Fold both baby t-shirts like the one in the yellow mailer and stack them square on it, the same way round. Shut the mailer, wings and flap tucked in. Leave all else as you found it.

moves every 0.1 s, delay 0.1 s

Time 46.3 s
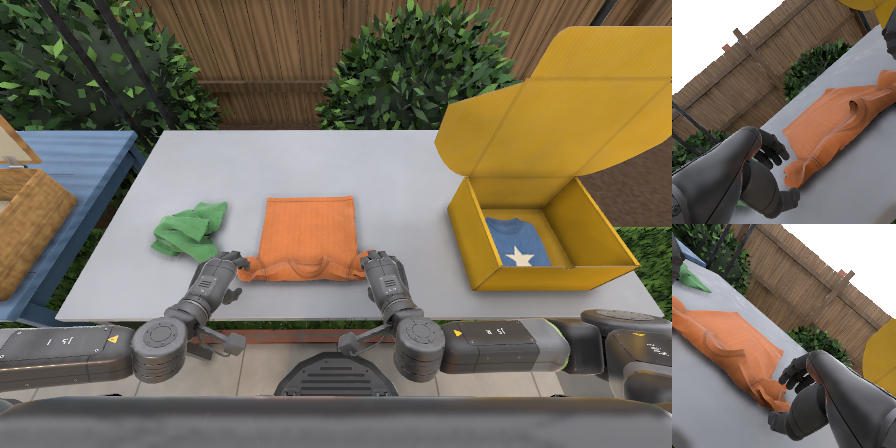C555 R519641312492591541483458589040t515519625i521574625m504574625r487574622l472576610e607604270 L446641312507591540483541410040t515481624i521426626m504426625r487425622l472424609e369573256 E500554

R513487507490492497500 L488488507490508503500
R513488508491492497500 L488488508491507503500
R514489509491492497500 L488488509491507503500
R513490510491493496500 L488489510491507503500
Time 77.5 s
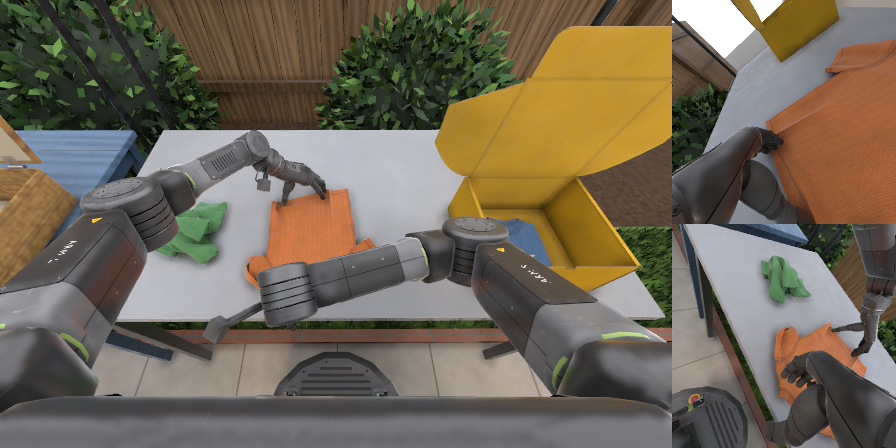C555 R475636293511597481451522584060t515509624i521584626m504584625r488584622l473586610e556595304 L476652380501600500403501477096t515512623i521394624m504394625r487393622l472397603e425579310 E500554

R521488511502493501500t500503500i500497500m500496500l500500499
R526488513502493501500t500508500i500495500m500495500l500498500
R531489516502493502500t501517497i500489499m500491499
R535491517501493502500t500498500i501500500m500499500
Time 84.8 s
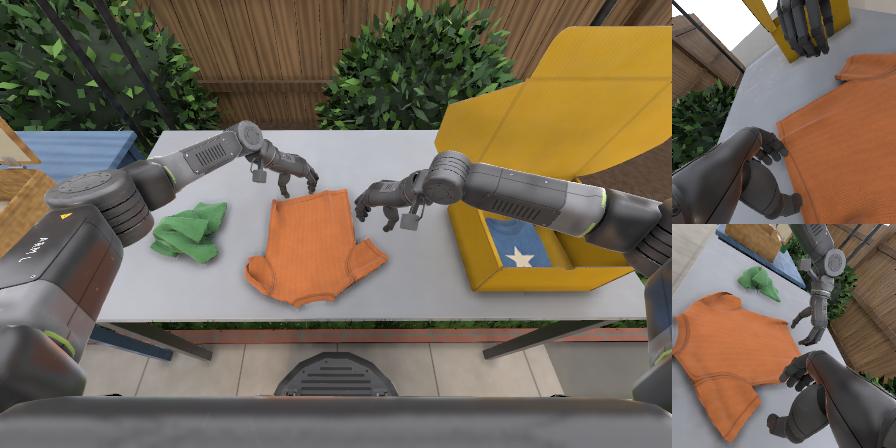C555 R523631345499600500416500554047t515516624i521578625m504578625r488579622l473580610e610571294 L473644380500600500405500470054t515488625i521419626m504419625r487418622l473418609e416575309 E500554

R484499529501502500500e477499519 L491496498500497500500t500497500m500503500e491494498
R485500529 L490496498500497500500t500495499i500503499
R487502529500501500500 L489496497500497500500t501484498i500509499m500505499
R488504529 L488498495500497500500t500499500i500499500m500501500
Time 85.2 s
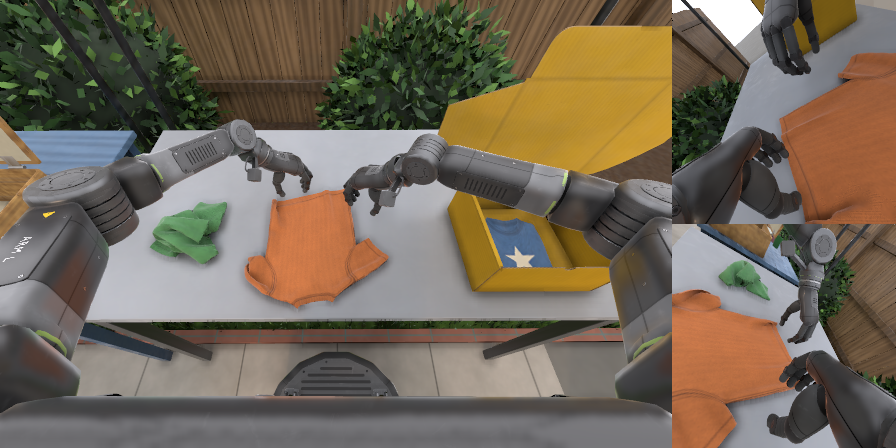C555 R517631356500600500417500556047t515516624i521578625m504578625r488579622l473580610e601571301 L470643380500600500406500466049t515486625i521422626m504422625r487421622l472419609e412572308 E500554

R489507528 L488498496500497500500i500497500
R489509527 L487498496500497500500m500498500
R491510525 L487498496500498500500
R492510524 L487498495500498500500
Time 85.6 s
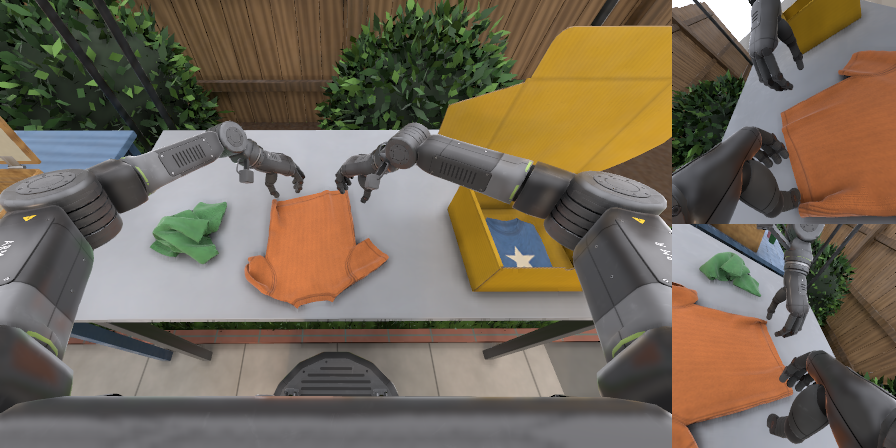C555 R511634370500600499418500557047t515516624i521578625m504578625r488579622l473580610e590573307 L464642378500600500408500462045t515483625i521423625m504423625r487421622l472419609e407572306 E500554

R494510522 L488499495500498500500
R495510521 L488499495500498500500
R496510520 L489498496500498500500
R496509518 L490498496500498500500
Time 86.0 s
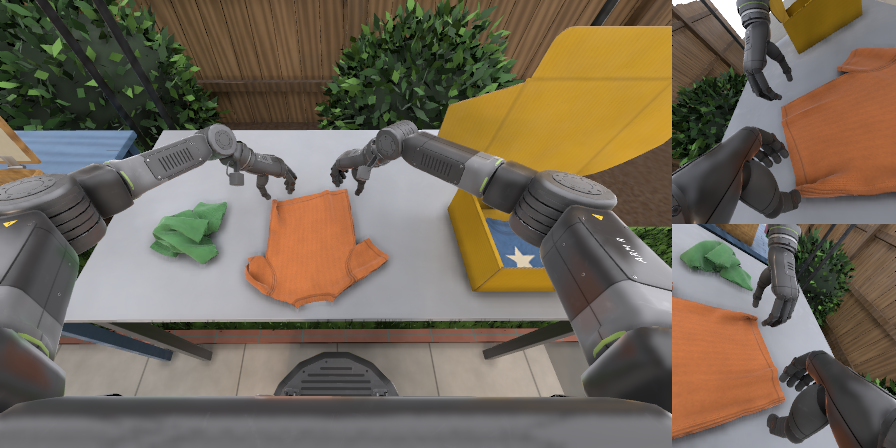C555 R509638379500600500418500557047t515516624i521578625m504578625r488579622l473580610e580576310 L460642377500600500409500459046t515484625i521422625m504423625r487421622l472419609e403571303 E500554

R498505511 L494499497
hold
R501499499 L501498499
hold
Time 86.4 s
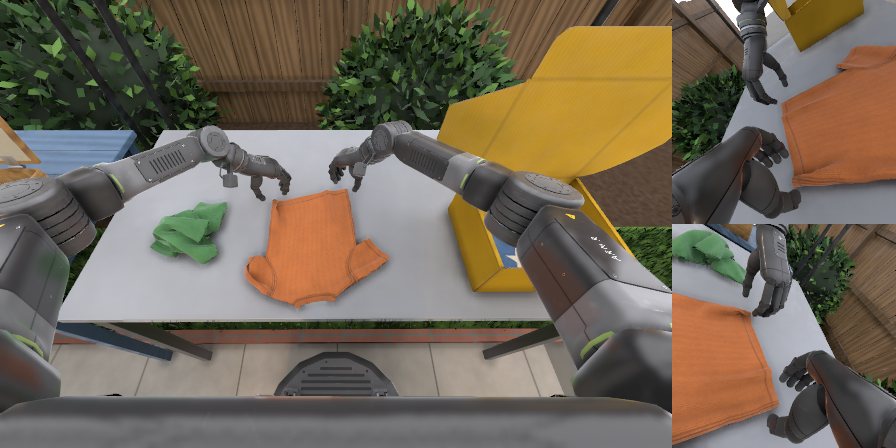C555 R507642385500600500418500557047t515516624i521578625m504578625r488579622l473580610e573578311 L456642376500600500410500457046t515484625i521422625m504423625r487421622l472419609e401571301 E500554

hold
hold
R501499499
R502498499
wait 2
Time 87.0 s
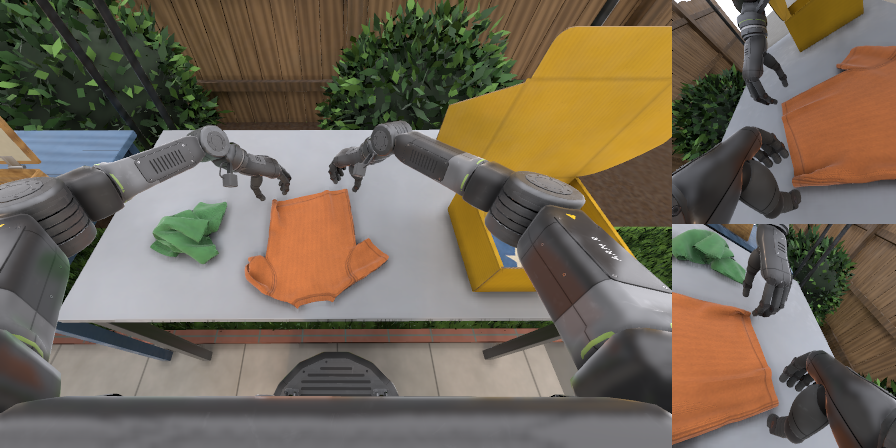C555 R507642385500600500418500557047t515516624i521578625m504578625r488579622l473580610e573578311 L456642376500600500409500457046t515484625i521422625m504423625r487421622l472419609e401571302 E500554

R501499499
hold
R502501497500499499500 L500501496500502501500
R504504494499497497500 L498504491499505504500
R506507493497495495500 L496507488498507506500
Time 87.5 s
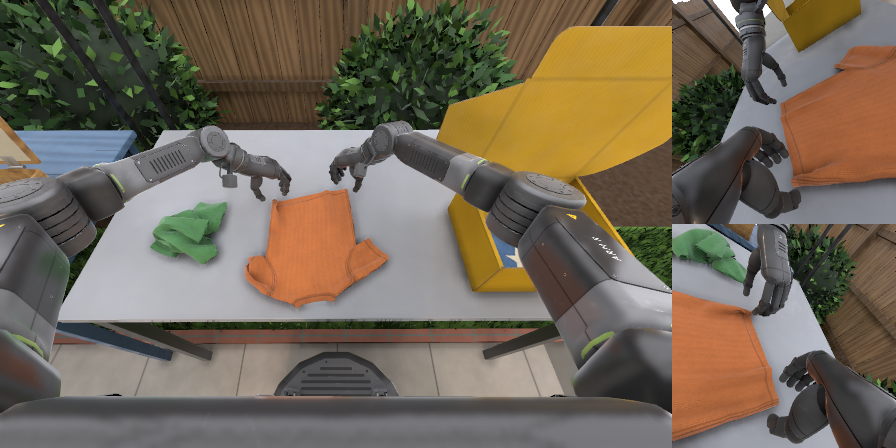C555 R508642384501600500417501556047t515516624i521578625m504578625r488579622l473580610e573578311 L456643375499600499409499459046t515484625i521422625m504423625r487421622l472419609e401571302 E500554

R506508493496494494500 L497507488498508506500
R504508494497494494500 L498508490498508506500
R502507496497495494500 L499508493498508506500e508498505
R502507497497496496500 L499507496498506505500e509498506
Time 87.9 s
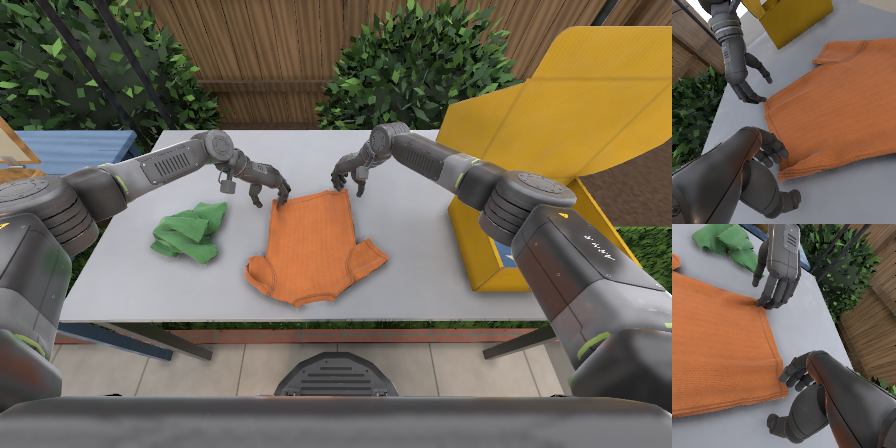C555 R510646382508600496414509550047t515516624i521578625m504578625r488579622l473580610e570578312 L454646371491600497405491469046t515484625i521422625m504423625r487421622l472419609e401571302 E500554

R501506498 L500506498
R501506499 L501506498
R500505499 L501505498
R500506499 L501505499
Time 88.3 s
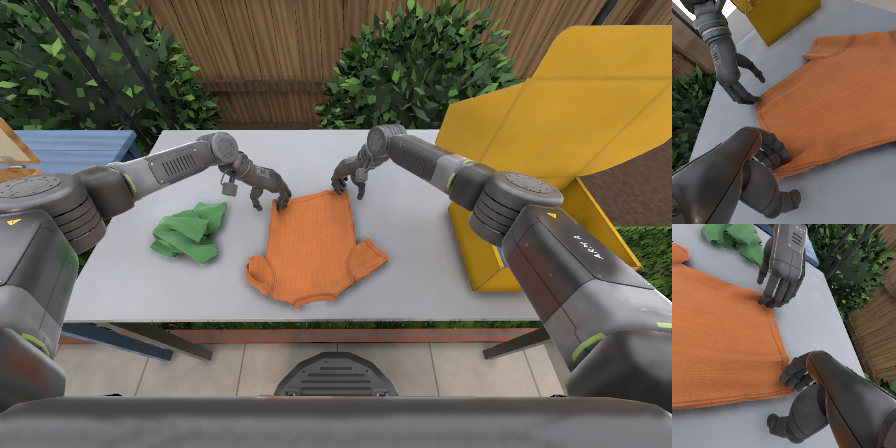C555 R510649382512599493412514546047t515516624i521578625m504578625r488579622l473580610e567578312 L454649370487599496404486474046t515484625i521422625m504423625r487421622l472419609e404571304 E500554

R501506499 L500505499
R501504499 L500504500
R503501499 L500501502500501500500
R503500499 L499501504i500500501
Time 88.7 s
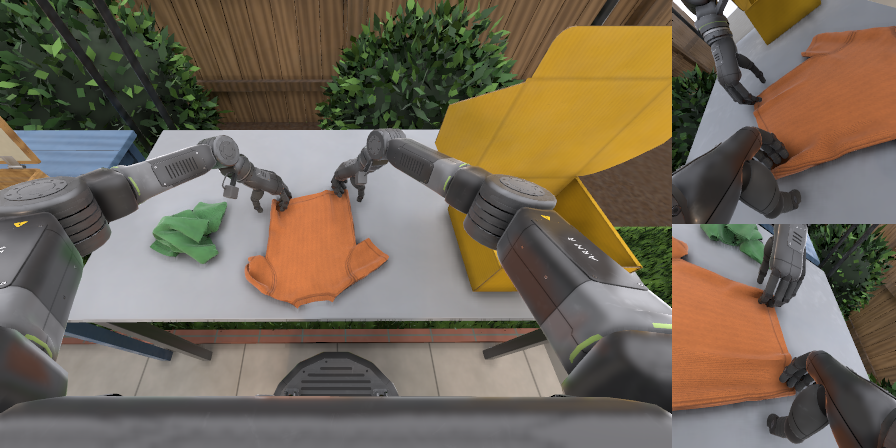C555 R510651382512599494412513546047t515516624i521578625m504578625r488579622l473580610e565580312 L454651370487599496404486474046t515484625i521423625m504423625r487421622l472419609e405573304 E500554

R503500500 L498501505500501500500m500499501
R503500500 L497501505
R504500499500501499500 L497501506500501501500
R504500499 L497501506500502501500i500499500
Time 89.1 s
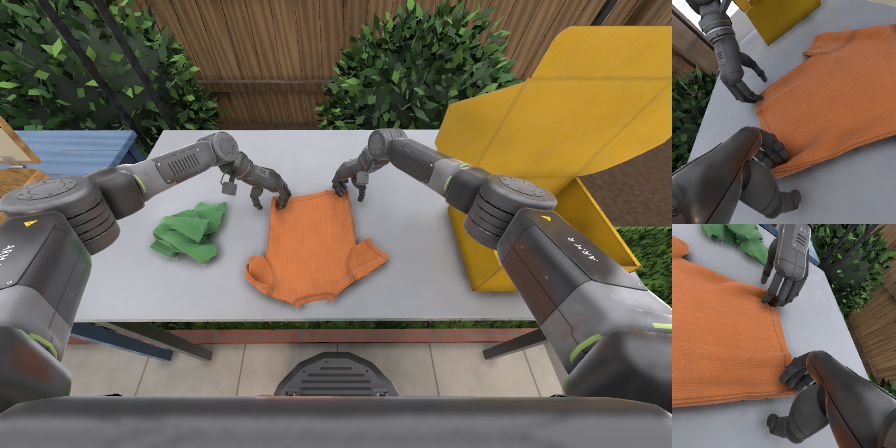C555 R511651382512599494412513546047t515516624i521578625m504578625r488579622l473580610e565580312 L453651373488599496404487475046t515484625i521423626m504422625r487421622l472419609e407574305 E500554

R504500500 L497501507m499499500
R505500500500501500500 L496501508500501501500i499498500
R505500500 L497501507500502501500
R505500500 L497501507
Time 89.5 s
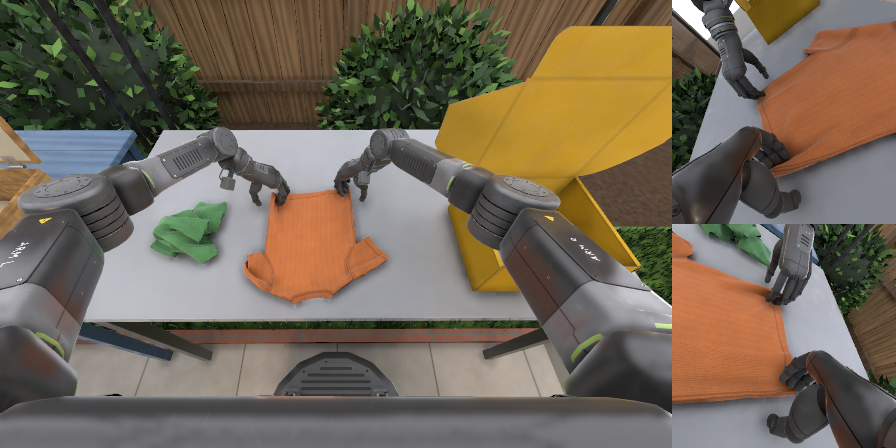C555 R513651382512599494413513548047t515516624i521578625m504578625r488579622l473580610e566580312 L451651377487599497403487478046t515484625i521423626m504422625r487421622l472419609e411574307 E500554

R504500500 L497501507500501501500
R504500500500501500500e502496501 L496501507500501501500
R504500499i500500501m499500501e502496501 L496501507500502501500i500499500
R505500500e501499500 L496501506m501500500
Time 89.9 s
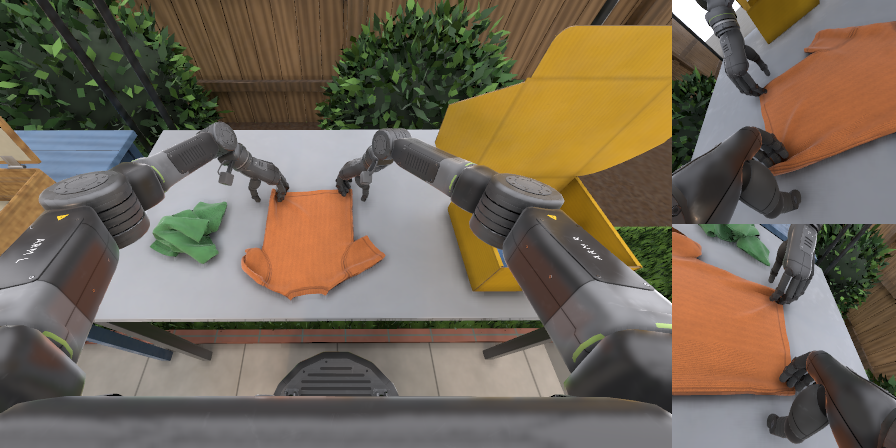C555 R514651383512599494413513548047t515516624i521578625m504578625r488579622l473580610e567579312 L450651380487599497403487480047t515484625i521422625m503421625r487421622l472419609e416575309 E500554

R504500500 L497501505500501501500
R504500499500501499500i500498500m500499500 L497501505500501501500m501501500
R504500499 L497501505i500501500
L498501503500501501500
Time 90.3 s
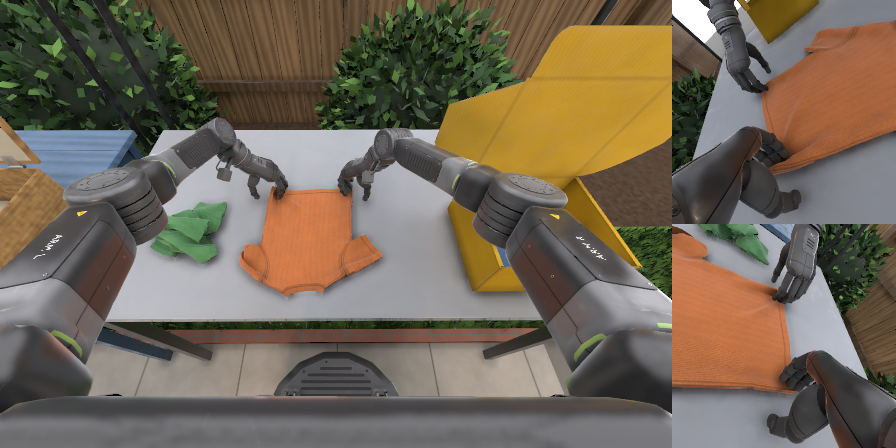C555 R515651383512599494414513549047t515516624i521579626m503578626r488579622l473580610e568579312 L449651383488599497402487482048t515484625i521421625m505421625r487421622l472419609e422575311 E500554

hold
Ri500498499m500500499 Lm499501501
Ri500497499 Li500501500
Lm499501500
Rm501500500
L498500498
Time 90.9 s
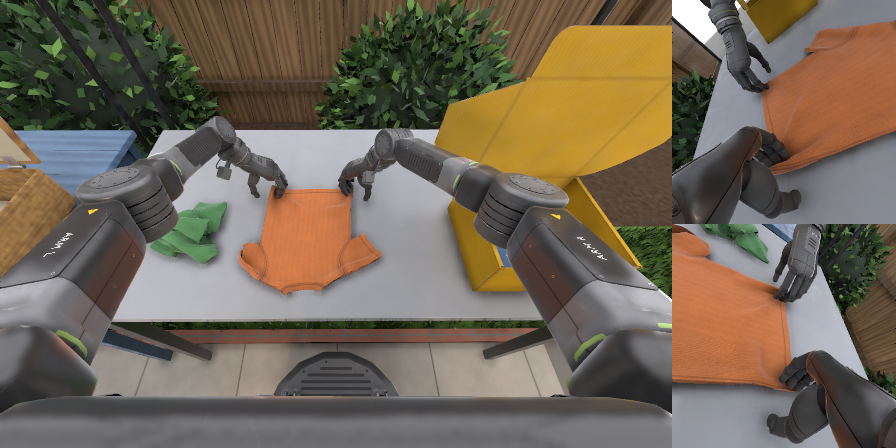C555 R515651383512599494414514549046t515516624i521577625m504578625r488579622l473580610e568579312 L449651383488599497402487483047t515484625i521422625m504422626r487421622l472419609e426575312 E500554

R499492499 L499494498500499501500
R497484498i499500500 L500486497
R496479497 L502480495501498501500
R496479496i500502500 L503479493
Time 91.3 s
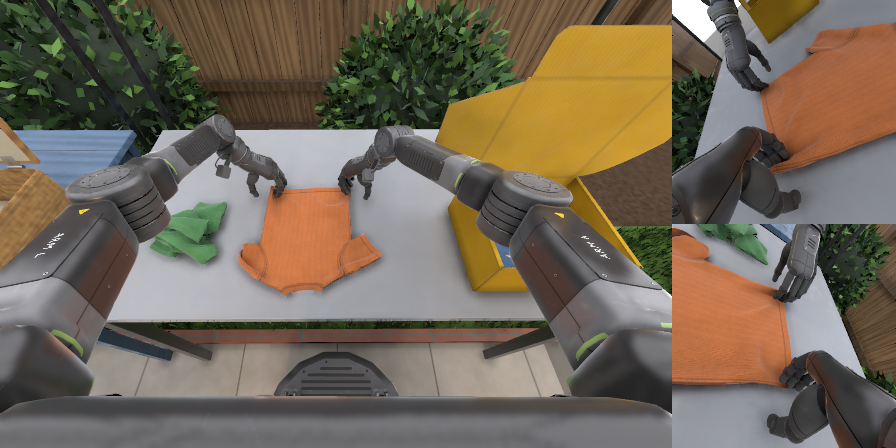C555 R515649383512599494414514549046t515516624i521576625m505578625r488579622l473580610e570577312 L449649383487599497403486482046t515484625i521423625m504423625r487421622l472419609e422574311 E500554

R498482495 L502482491500498500500
R499485493 L503484491e485489497
R500488489 L503487488499496500500
R501490484 L502489482499493501500
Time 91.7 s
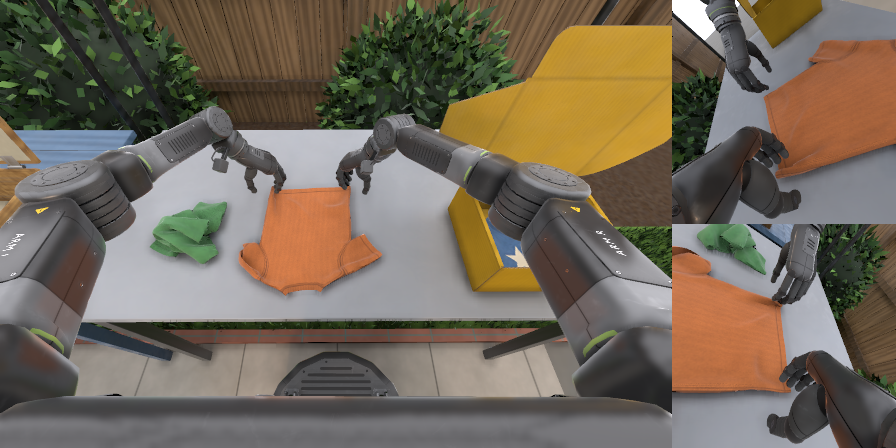C555 R514641381512599494414514549047t515516624i521578625m505578625r488579622l473580610e574574312 L450642380486599497403486479046t515484625i521423625m504423625r487421622l472419609e412570309 E500554

R501491475500499500500 L501490473500492502500
R502491467 L500490465500492502500
R504493460500498500500e531494490 L499491457499491502500
R505494455e532494488 L499492452499490502500
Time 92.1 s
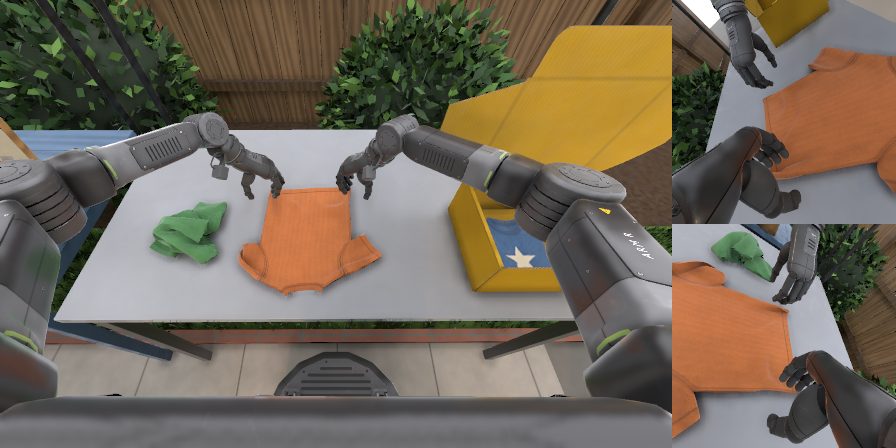C555 R514638372513599494414514548047t515516624i521578625m505578625r488579622l473580610e583573310 L450638370484599495406484469046t515484625i521423625m504423625r487421622l472419609e399565302 E500554

R506495454499499501500e529496487 L499494451499491502500
R505496454499499501500 L498495453498491502500
R505499457499498500500 L498499457498491502500
R504503460 L498503460498491502500e483493482
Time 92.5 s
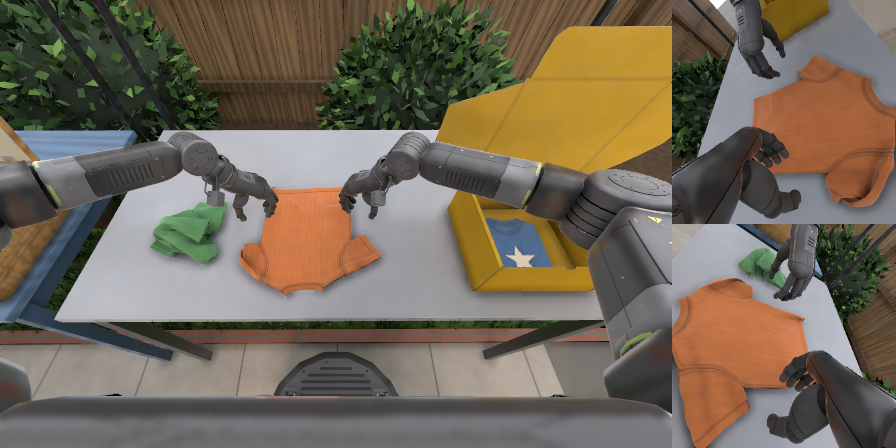C555 R516636353512599495413513547047t515516624i521578625m505578625r488579622l473580610e597571304 L449636351482598492412480457046t515484625i521423625m504423625r487421622l472419609e385559292 E500554

R503509462499498500500 L498508462498491502500e487496485
R503513462499497500500 L498511465498492502500
R503514468500497500500 L499513470498493501500
R502515474500498500500 L499514476499493501500
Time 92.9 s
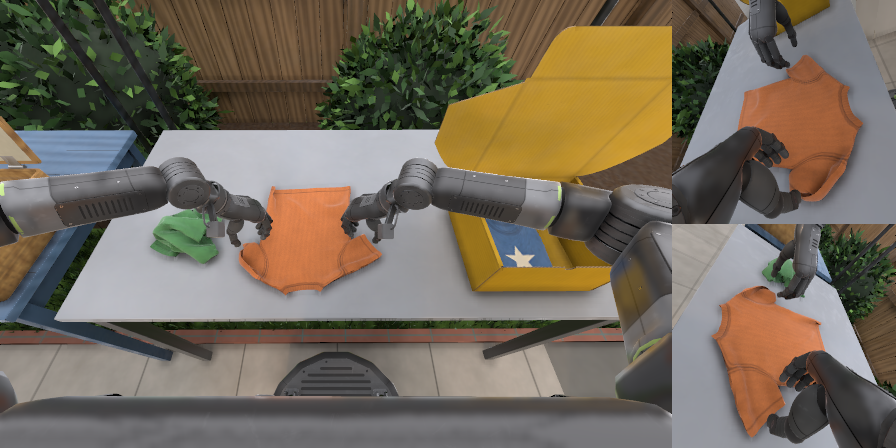C555 R517639337512599494411514544047t515516624i521578625m505578625r488579622l473580610e603573299 L448639335480597487419477447046t515484625i521423625m504423625r487421622l472419609e379558285 E500554

R502514484 L499513484499494502500
R501512492500499500500 L500511492
R501511497500499500500 L500510497499499501500
R500510498 L500509498500499500500
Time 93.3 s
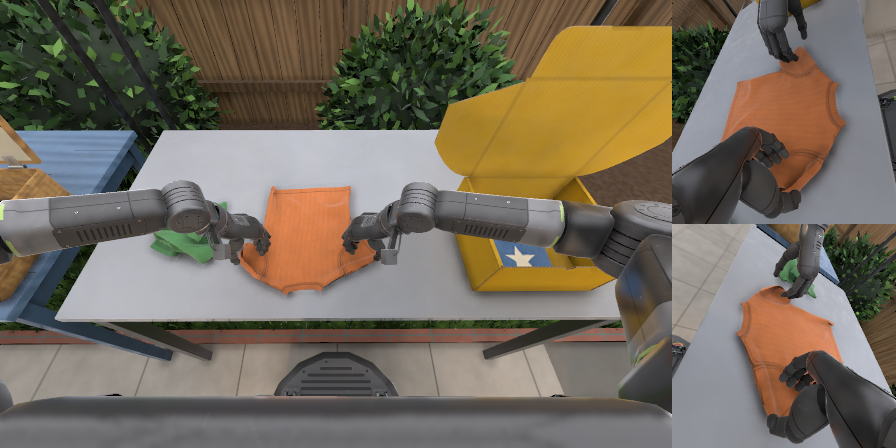C555 R518645330512599495410513542047t515516624i521578625m505578625r488579622l473580610e605576297 L447644328480597484424475441046t515484625i521423625m504423625r487421622l472419609e378560283 E500554

R500508499 L500507498
R500508499 L500506498
R501508499 L500506499
R501507499 L499506499
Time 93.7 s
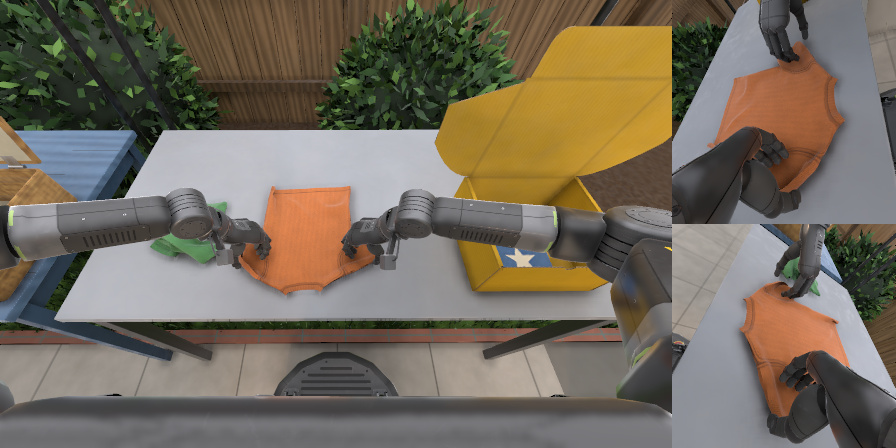C555 R518650330513599495410514542047t515516624i521578625m505578625r488579622l473580610e605578296 L447648327480597484424474440046t515484625i521423625m504423625r487421622l472419609e378562283 E500554

R501504499 L496504499
Rm499500500 L494501498
L492499497
R502501498i500500501 L492498496
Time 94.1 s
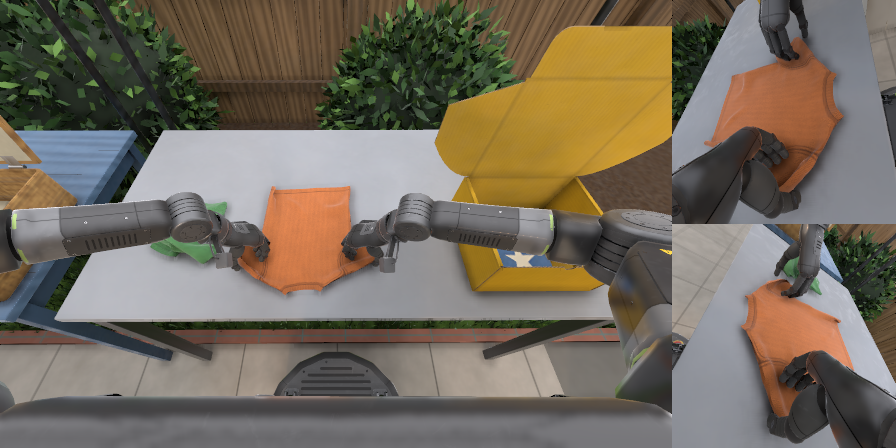C555 R518651330512599495410513541046t515516624i521577625m504577625r488579622l473580610e604579296 L445650327480597484424474440046t515484625i521423625m504423625r487421622l472419609e378563282 E500554

R503501498m500501501 L491499496
L491499496
R503501498 L490499495
Re500497501 L489499495
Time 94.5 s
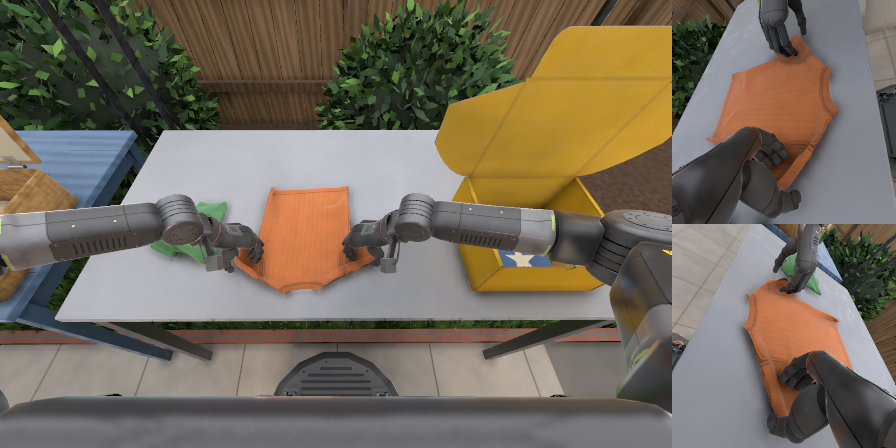C555 R518651329512599495410513541047t515516624i521578626m504578626r488579622l473580610e605579295 L442650325480597484424475440046t515484625i521423625m504423625r487421622l472419609e376562279 E500554

R503502498 L488499494
R504502498 L488499494
L488500494m500499500
R504502498 L488499494500499500500
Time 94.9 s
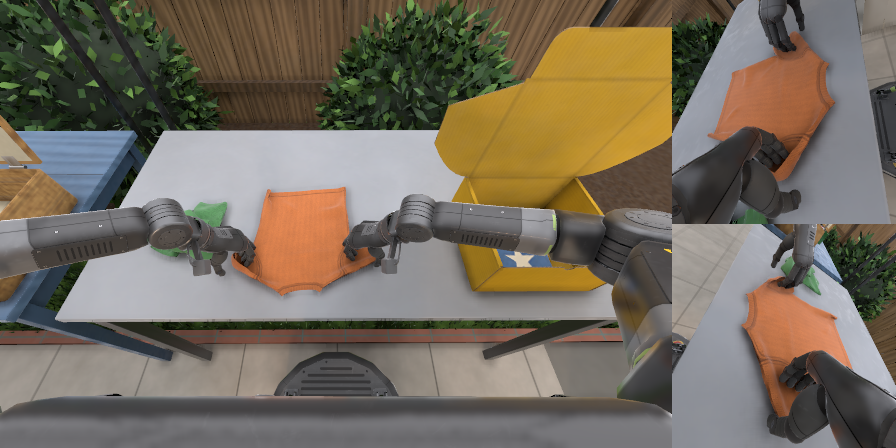C555 R519652329512599495410513541047t515516624i521578626m504578626r488579622l473580610e605579296 L437650323480597484424475440046t515484625i521423625m504423625r487421622l472419609e373561275 E500554

Rm500500499 L488499494r500501499
R504502498i500499499 L489500494499499501500
L490500494499499501500m501501500
R504502499 L490499495500498500500
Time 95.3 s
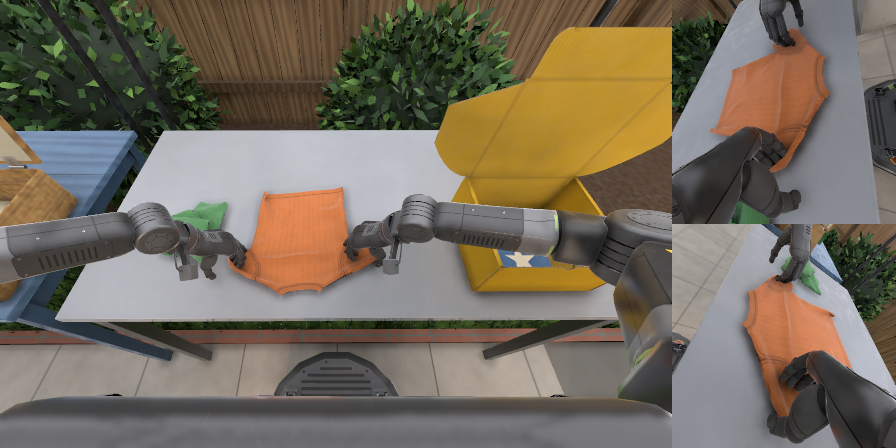C555 R519652329512599495410513541047t515516624i521578626m504578625r488579622l473580610e606579295 L432650321480597484425474439047t515484625i521423625m504421625r487422621l472419609e371560271 E500554

R504501499i500498500 L491499495
L492500495
R503501499m500499501 L493499495
R503501499i500498500 L493499496500499500500
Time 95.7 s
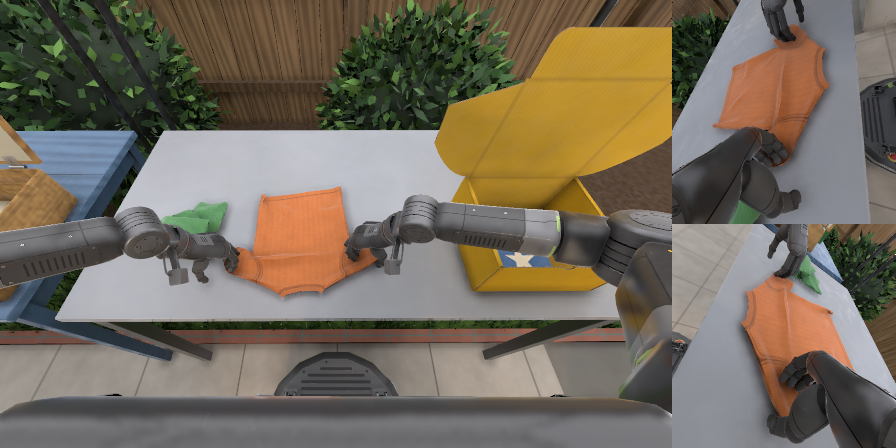C555 R520652329512599495410513541047t515516624i521578625m504578625r488579622l473580610e606578295 L428650319481597484426475438046t515484625i521423625m505422625r487422621l472419609e369559267 E500554

L496499497m499500500
hold
L501499500
Rm500501500
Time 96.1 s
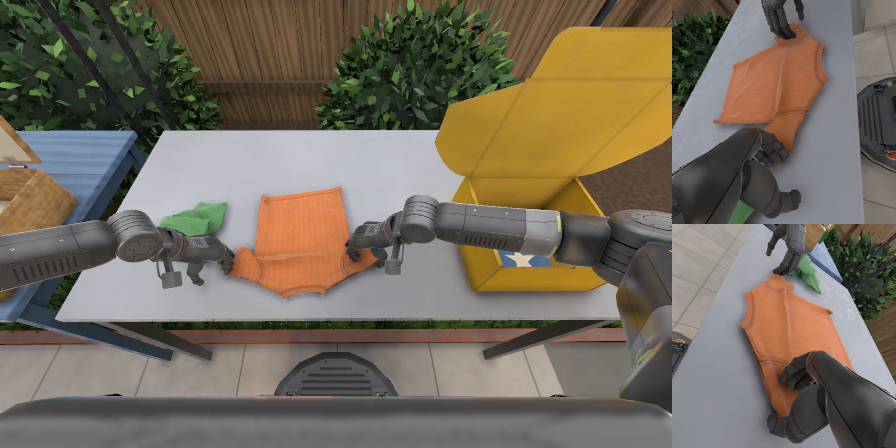C555 R520652329512599495410513541046t515516624i521577625m504577625r488579622l473580610e606578295 L426650318481597483426475437046t515484625i521423625m504422625r487422621l472419609e368559265 E500554

R502500499t500498500i500502501m500503500r500502500l500502500 L501498500t500502500i500498500m500498500r500498501l500498500
R500493498500499500500t500492500i500509501m500510500r500507500l500508500 L501490501501502499500t500508500i500492500m500492500r500492501l500493500
R498484497500497501500t500487500i500516500m500517500r500513500l500509499 L502481502502503498500t500513500i500487500m500487500r500487500l501492500
R495478497501496502500t500483500i500520499m500519500r500516500l500511497 L503477504502503497500t500517500i500484500m500484500r500483500l501489498
R493478497501496502500t500483500i500516500m500516500r500514500l500510496 L503477506502504497500t500517500i500487501m500483500r500483500l500489496
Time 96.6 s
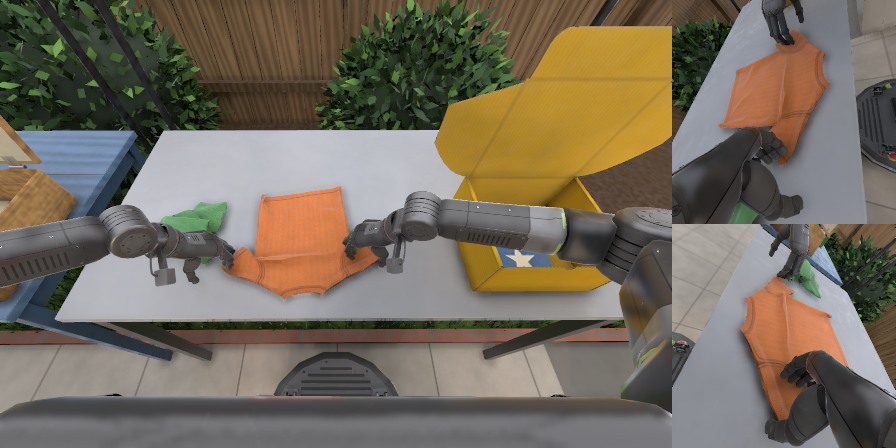C555 R519648328511599496409512539067t515507624i521589626m504590626r488588622l473589609e607577295 L426646319482597486424477439065t515493625i521413626m504413625r487412622l473411609e368557263 E500554

R492482497501496502500m500509500r500511500 L504480508502504497500r500490500l500490496e499492500
R490485496501496503500m500503500 L505484510503504497500i500494500r500495499l499493497
R486490496500495503500l499506497 L509490514503506496500
R482493496500493502500 L512493519502508496500r500499500
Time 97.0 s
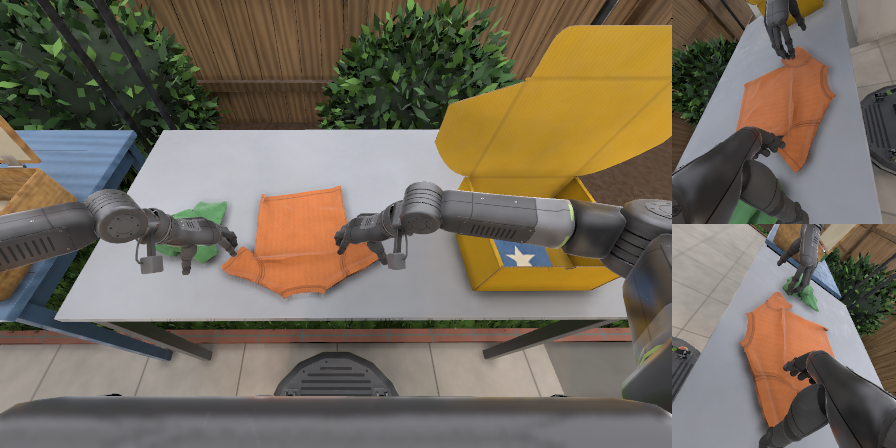C555 R515640327508600498406508534094t515492624i521601626m504601626r488601622l473597606e607575296 L428638323486599490419483443093t515507625i521400626m504399625r487399622l472400605e367554262 E500554

R476495495500492502500 L517495528502508496500
R472496494501492503500e481501513 L521496535502508495500
R467496493501492503500 L527496541502509495500
R465497493501492503500 L530496545503510495500
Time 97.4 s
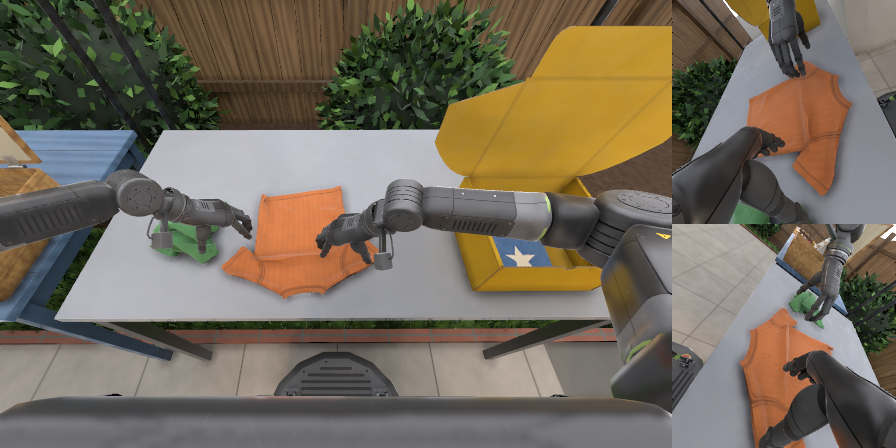C555 R504639325505600499403505523094t515492624i521601626m504601626r488602622l472598605e601575301 L435636336492600494412490453093t515507624i521399626m504399625r487398622l472400605e371556272 E500554

R466497493501491503500 L531497546503510495500
R468498493501491503500 L531497545503510495500
R472500493500493503500 L530500542503509496500
R477503493500494502500 L529504540502507497500e536512534
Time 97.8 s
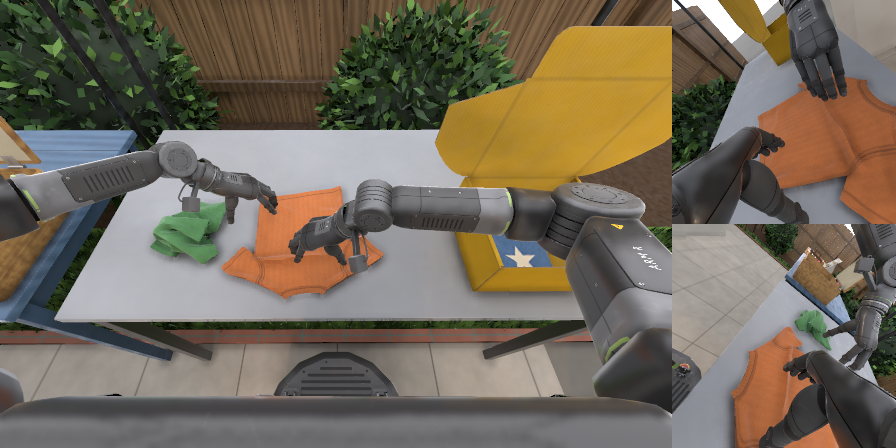C555 R489638322501600500401501510094t515492624i521601626m504601626r488602622l472599605e590577306 L449636355499600498406498467093t515507624i521399626m504399625r487398622l472400604e383561288 E500554

R480507494500495502500 L529510539502505498500
R482512494500496501500 L528515537501504499500
R485514494501496501500 L524519532501504500500
R489514496501497501500 L519519525501504500500
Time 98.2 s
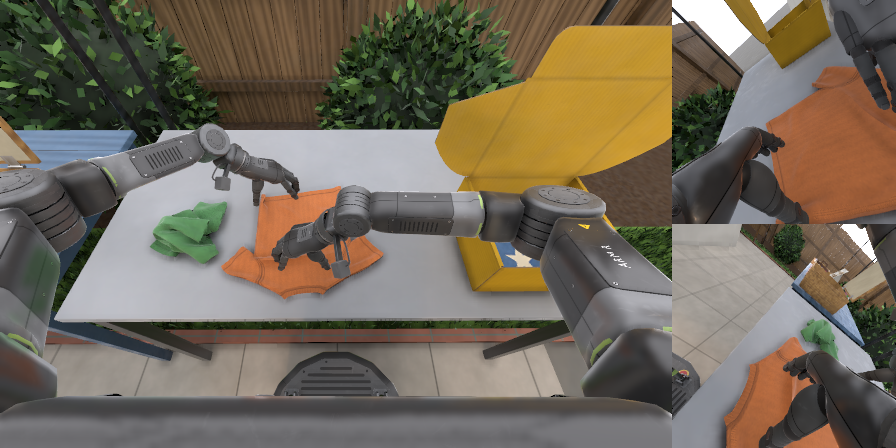C555 R481642320499600500400499503094t515492624i521601626m504601626r488602622l472599605e582581308 L460641371502600499403502474093t515507624i521399626m504399625r487398622l472400604e400568302 E500554

R494513497500497501500 L512517514501503500500
R497511498 L505513505501502500500
R500509499 L501510501
R500508499 L501508499
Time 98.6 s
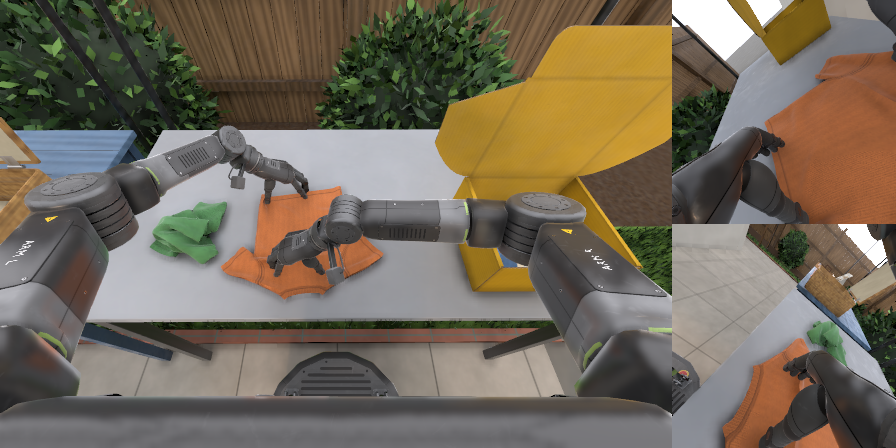C555 R478647319498600500400498500094t515492624i521601626m504601626r488602622l472599605e578584307 L464647377502600500402502478093t515507624i521399626m504399625r487398622l472400604e412574307 E500554

R501507499e499501500 L500507499
R501507499e498500500 L500506500
R501506499 L501505499
R500505499 L501504499
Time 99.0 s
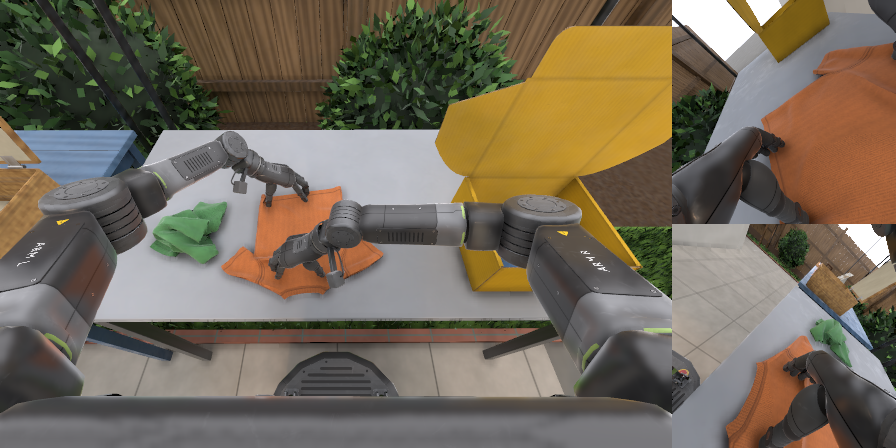C555 R478651319498600500400498500094t515492624i521601626m504601626r488602622l472599605e577585307 L464651377502600500402502479093t515507624i521399626m504399625r487398622l472400604e415577307 E500554

R500504499 L501503500500501500500
Rt500503501i500502500r500497500l500499500 L501501501t500497501i500499500r500504500l500502501
Rt500508502i500499500m500498500r500496500 L501501502500501500500t500492502i500501500m500502500
Rt501513503i500497501m500497500 L501500503500502500500t500487502i500504501m500503500
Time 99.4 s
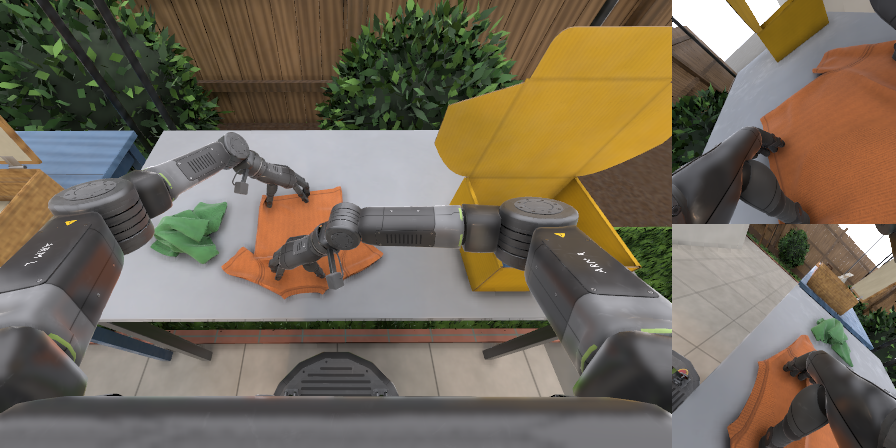C555 R478653319498600500400498500094t515492624i521601626m504601625r488600622l473597606e577586307 L464653378502600500402502479094t515508624i521399626m504399625r487400622l472401605e416578308 E500554

Rt501511502 L502501504t500486502i500504501m500504500
Rt501508501r500499500 L502501504500502500500
R501501499t500504500i499500500l499503499 L502501504t500494500r500502500l500502501
Rt500502500i500501500r500499500 L501502505500502500500t499499500i500497499
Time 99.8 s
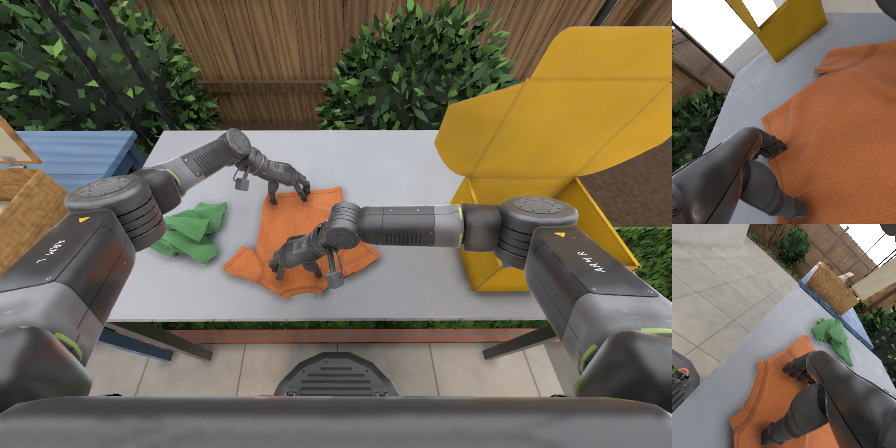C555 R478652319499600500400499500084t515499626i521598627m504598625r488598622l473594607e576586307 L465652380502600500402502482078t516497626i521405627m504402625r487402622l472402605e421578310 E500554

Rt501500500r500498500l499502499 L502502504501502500500t499502500i500496499r500502500
Rt500499500i500501500 L502502503501502500500t499503500r500502500l500501501
Rt500498500i500502500m500501500 L500501503t499503499i500495498m500499500
Rt500497499 L500501503500502499500t499503499
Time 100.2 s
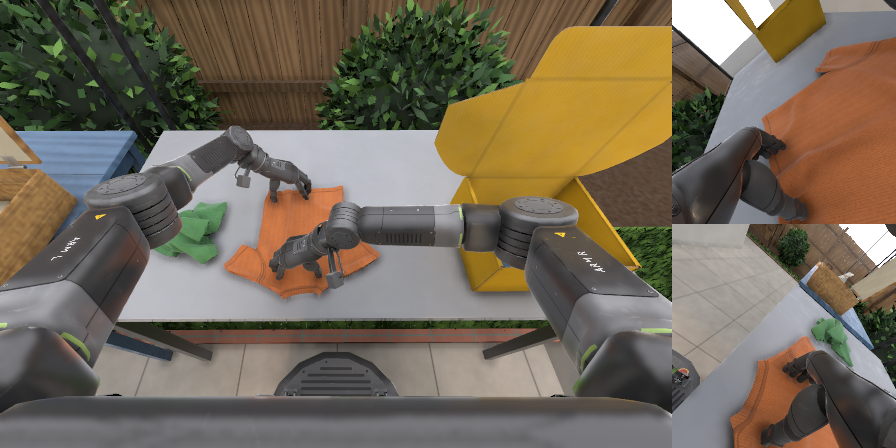C555 R478652319499600500400499500085t515499626i521599626m504598625r488596622l472596606e576586307 L466652382501600500401501484082t516500626i521404627m504403625r487405622l472404607e426578311 E500554

Ri500502499 Li500496499
Lt499502500
Rt500498500 Lt499501500
hold
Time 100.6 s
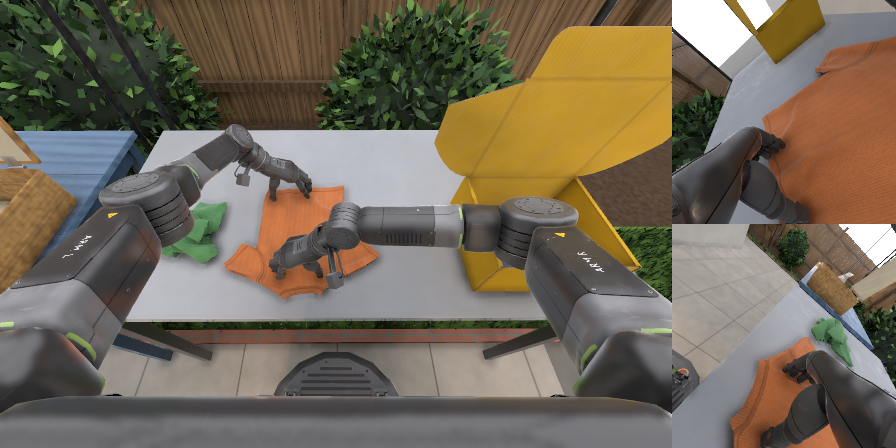C555 R478653319498600500400498500087t515497625i521598626m504599625r488596622l472597606e576586307 L466652383502600500401502486086t516503625i521401626m504402625r487405622l472406607e431578312 E500554

hold
hold
hold
R499492500t501508501i500499500m500498500 L498494498500499500500t499493501i500503501m500502500
R497484500500501500500t501520501i500493501m500494500 L497486498500498501500t500481501i499509501m500505500
